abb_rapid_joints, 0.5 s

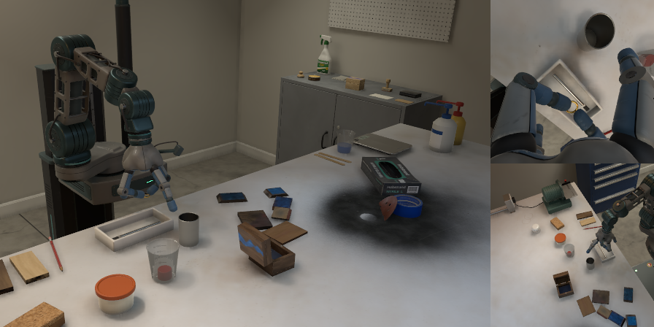R joints 66 -73 4 113 3 55 89, 489 -122 997, 15 -2 -99, 8 -100 3, 13, tips 0 -16 127, 106 0 151, 0 16 127, -102 0 154. Torso joints 581. Camera 1538 -798 1592, -66 66 -36, 69 72 4
MoveAbsJ [65.9,-72.7,3.9,112.8,3.4,55.1,88.9], vmax, fine, tool0;
g_MoveTo 13.0;
Set_thumb [0.0,-15.7,126.8];
Set_index [106.3,0.0,150.6];
Set_middle [0.0,16.3,126.6];
Set_ring [-102.2,0.0,153.7];
Set_torso [581.1];

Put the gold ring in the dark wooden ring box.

MoveAbsJ [58.0,-74.3,4.1,107.0,11.6,44.7,77.4], vmax, fine, tool0;
g_MoveTo 0.0;
Set_thumb [0.0,-15.0,125.9];
Set_index [102.6,0.0,153.2];
Set_middle [0.0,13.9,124.8];
Set_ring [-102.2,0.0,153.8];
